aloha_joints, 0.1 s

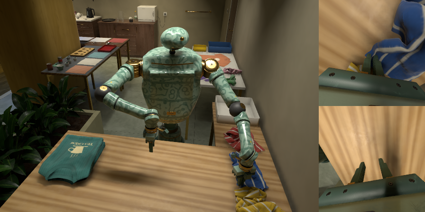R joints 87 31 -107 107 103 -86 21, 408 -119 954, 1 0 -100, 99 -14 1, 40. L joints 53 31 -54 43 83 -86 -134, 538 376 814, 0 0 -100, -25 97 0, 8. Torso joints 414. Base. Camera 1362 -62 1801, -86 -1 -51, -1 100 0
[0.918, 0.541, -0.948, 0.758, 1.451, -1.500, -2.345, 0.07, 1.522, 0.546, -1.862, 1.866, 1.792, -1.504, 0.373, 0.36, 0.414, 0.000, 0.000, 0.000]

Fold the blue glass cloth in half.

[0.918, 0.539, -0.948, 0.736, 1.450, -1.497, -2.364, 0.03, 1.522, 0.544, -1.862, 1.863, 1.794, -1.505, 0.373, 0.36, 0.414, 0.000, 0.000, 0.000]
